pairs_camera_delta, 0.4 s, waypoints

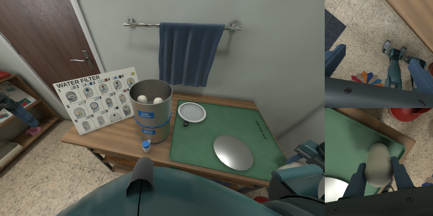R 550 241 447, 1 71 70, 47 62 -63, 41. L -439 57 311, 0 71 71, 95 -22 23, 110. Base. Head -8 45. Camera 564, 0 -71 -70

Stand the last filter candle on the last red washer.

R: position x=+0 y=-4 z=-3 rotation rx=+0.2 ry=+0.2 rz=+0.6 grip=-10 | L: position x=+0 y=+0 z=+0 rotation rx=+0.0 ry=+0.3 rz=+0.1 | base forward=+0 left=+0 turn_left=+0.0 | head pan=+0.9 tilt=+0.2
